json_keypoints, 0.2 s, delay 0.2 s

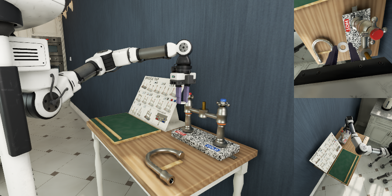R 703 -281 201, -2 1 -100, 92 -38 -2, 31. Base. Camera -14 -577 372, 81 55 -20, 56 -83 -1
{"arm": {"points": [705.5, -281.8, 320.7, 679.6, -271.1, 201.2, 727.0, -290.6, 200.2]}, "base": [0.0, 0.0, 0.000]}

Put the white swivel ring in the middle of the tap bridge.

{"arm": {"points": [744.1, -356.0, 360.3, 733.6, -351.5, 240.4, 752.2, -359.1, 240.1]}}
